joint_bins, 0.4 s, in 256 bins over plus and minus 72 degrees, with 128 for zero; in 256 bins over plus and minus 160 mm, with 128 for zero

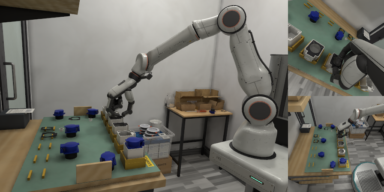R joints 55 17 105 24 45 -80, 468 -420 84, -7 1 -100, 98 -20 -7, 0, tips 24 52 155, 26 82 157, 9 63 91, -15 59 81, -31 59 74. Torso joints 471. Base. Camera 835 445 380, -48 -85 -19, -87 48 5

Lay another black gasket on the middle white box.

129 128 129 133 127 124 0 128 125 130 127 131 129 128 128 128 128 128 128 128 128 128 128 128 128 128
